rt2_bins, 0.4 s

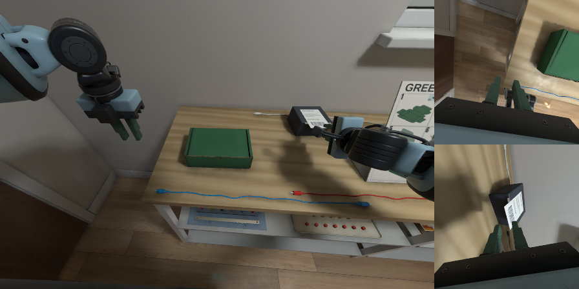R 615 -349 102, 83 -17 -53, 54 2 84, 24. L 510 244 164, 1 0 -100, 1 -100 0, 26. Base. Camera 222 3 453, 67 3 -74, 4 -100 0

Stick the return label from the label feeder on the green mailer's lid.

0 130 128 126 128 128 128 200 128 128 128 128 128 128 195 128 128 128
